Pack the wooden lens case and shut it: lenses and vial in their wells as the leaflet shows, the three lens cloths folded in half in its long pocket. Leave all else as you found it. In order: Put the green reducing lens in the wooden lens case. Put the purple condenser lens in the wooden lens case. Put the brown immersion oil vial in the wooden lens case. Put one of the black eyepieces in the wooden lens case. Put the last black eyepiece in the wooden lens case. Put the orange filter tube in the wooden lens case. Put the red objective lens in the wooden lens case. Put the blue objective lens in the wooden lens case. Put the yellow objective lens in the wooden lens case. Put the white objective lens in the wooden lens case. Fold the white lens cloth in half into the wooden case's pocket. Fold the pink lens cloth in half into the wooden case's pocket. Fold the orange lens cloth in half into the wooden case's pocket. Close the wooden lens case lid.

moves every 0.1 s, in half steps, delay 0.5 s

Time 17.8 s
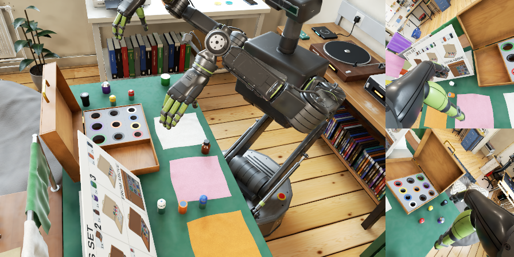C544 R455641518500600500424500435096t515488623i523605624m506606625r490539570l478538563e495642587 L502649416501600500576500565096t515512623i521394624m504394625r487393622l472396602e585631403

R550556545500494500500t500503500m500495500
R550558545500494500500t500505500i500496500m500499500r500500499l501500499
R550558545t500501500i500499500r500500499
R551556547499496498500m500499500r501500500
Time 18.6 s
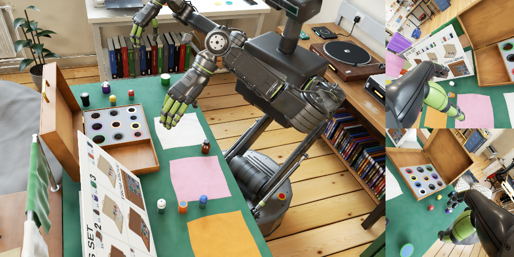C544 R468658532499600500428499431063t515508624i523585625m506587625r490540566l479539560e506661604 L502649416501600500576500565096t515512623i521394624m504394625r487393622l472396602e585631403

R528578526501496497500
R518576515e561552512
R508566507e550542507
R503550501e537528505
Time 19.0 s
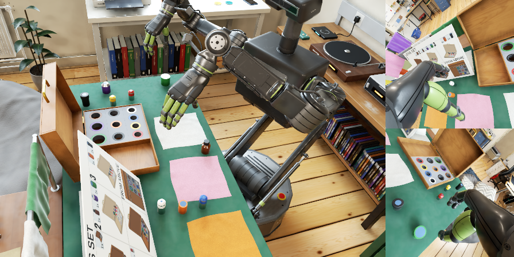C544 R479672542499600500430499428064t515508624i523586625m506586625r490540566l479539559e519676611 L502649416501600500576500565096t515512623i521394624m504394625r487393622l472396602e585631403

R502534499e524516503
R501516497
hold
R502500499
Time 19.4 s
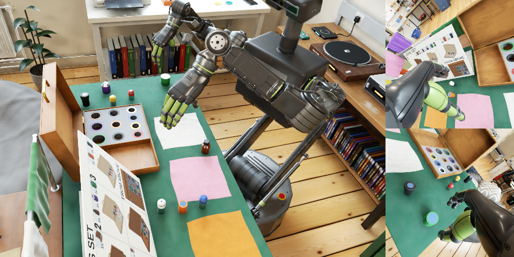C544 R484688547500600500432500427064t515508624i523586625m506586625r490540566l479539559e532687614 L502649416500600500576500565096t515512623i521394624m504394625r487393622l472396602e585631403

hold
hold
hold
hold
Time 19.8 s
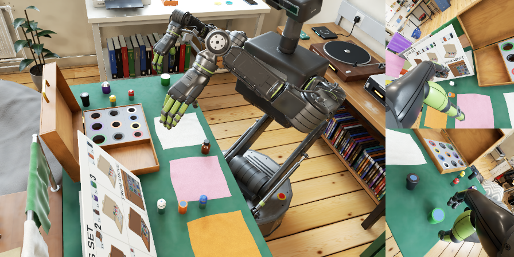C544 R484695546500600500432500427064t515508624i523586625m506586625r490540566l479539559e535689615 L502649416500600500576500565096t515512623i521394624m504394625r487393622l472396602e585631403

R501496497
R501494497
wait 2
R502500499
R504504495
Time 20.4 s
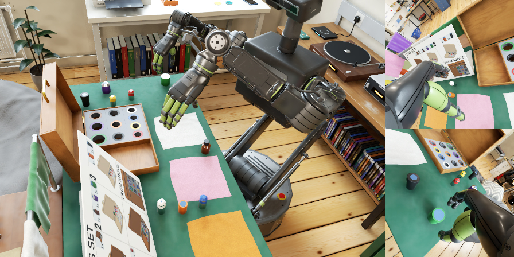C544 R484695546500600500432500427064t515508624i523586625m506586625r490540566l479539559e536689615 L502649416501600500576500565096t515512623i521394624m504394625r487393622l472396602e585631403

R506510490
R507520484
R508528482
R507530487
R503528494e516514500
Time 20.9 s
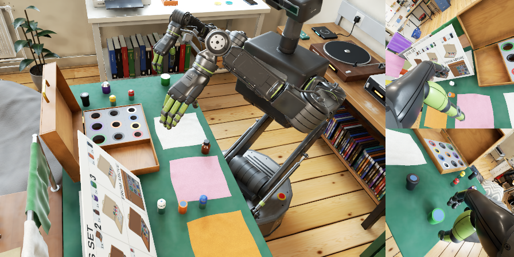C544 R484695546500600500432500427064t515508624i523586625m506586625r490540566l479539559e536689615 L502649416500600500576500565096t515512623i521394624m504394625r487393622l472396602e585631403

R502520499
R502512499
hold
R502500499
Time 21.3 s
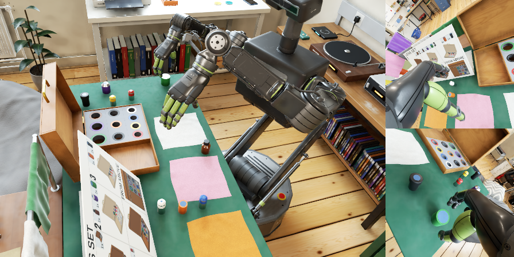C544 R485700543501600500432500427064t515508624i523586625m506586625r490540566l479539559e538689615 L502649416500600500576500565096t515512623i521394624m504394625r487393622l472396602e585631403

hold
hold
Rt500505500i500495500m500495500
hold
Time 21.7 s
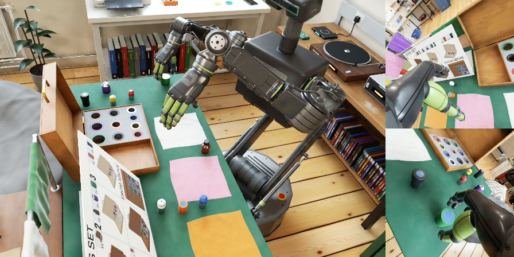C544 R485704543500600500432500427064t515508624i523586625m506586625r490540566l479539559e540691615 L502649416501600500576500565096t515512623i521394624m504394625r487393622l472396602e585631403

Rt500505500i500495500m500495500
Rt500504500i500495500m500495500
Rt500504500i500495500m500495500
Rt500504500i500495500m500495500
Rt500504500i500495500m500495500
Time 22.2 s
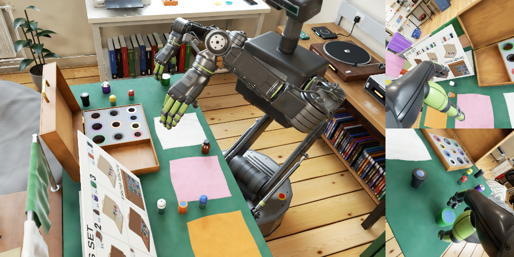C544 R485704543500600500432500427059t515510624i523583625m506584625r490540566l479539559e540691615 L502649416500600500576500565096t515512623i521394624m504394625r487393622l472396602e585631403

Rt500504500i500495500m500495500
Rt500504500i500495500m500495500
Rt500504500i500495500m500494500
Rt500504500i500499500m500499500
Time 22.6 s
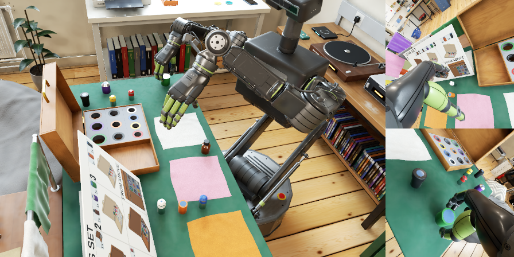C544 R485704543500600500432500427048t515515624i523577625m506578625r490540566l479539559e540691615 L502649416500600500576500565096t515512623i521394624m504394625r487393622l472396602e585631403

Rt500505499i500498499m500498499r500500499
Rt500510498i500496499m500496498r500500497l500501498
Rt501514497i499493498m500492497l500500497
Rr500500497
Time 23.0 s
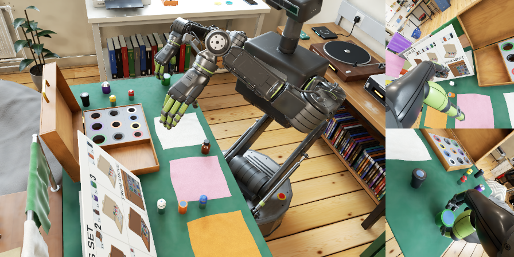C544 R485704543500600500432500427038t515519624i524572626m506572626r490540566l479539559e540691615 L502649416501600500576500565096t515512623i521394624m504394625r487393622l472396602e585631403

Rt501514498i499492499m500492498r500500497l501500498
Rt501514497r500500497l501501498
Rr500500497l501501498
hold
